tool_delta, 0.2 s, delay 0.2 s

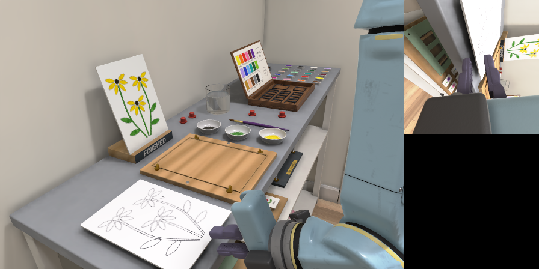R 17 334 311, -77 42 48, -35 -91 22, 18. Camera 355, -2 44 90, 100 5 0

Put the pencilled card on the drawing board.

R497500518501500499500
